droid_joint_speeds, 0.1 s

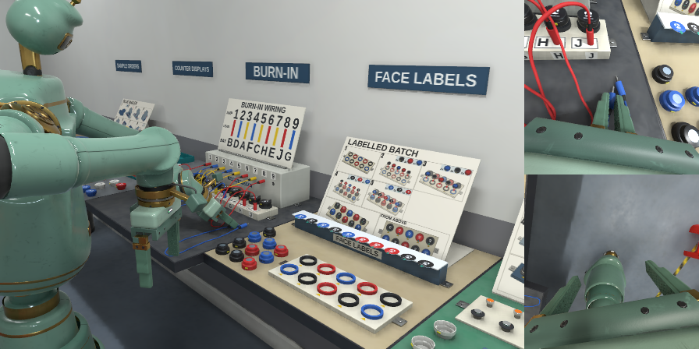R joints 60 98 -59 143 -122 98 -132, 284 -369 157, -1 0 -100, -54 -84 0, 110. L joints 68 26 -94 99 39 -88 117, 562 92 16, 71 3 -70, 4 -100 0, 10. Torso joints 305. Base. Camera 206 -1095 528, 34 90 -28, 93 -36 -1

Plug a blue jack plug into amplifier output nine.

[0.00, -0.01, 0.00, 0.00, -0.01, 0.00, 0.00, 0.00, -0.02, 0.07, 0.07, 0.31, 0.12, -0.32, 0.12, 1.00, 0.002, 0.000, 0.000, 0.00]
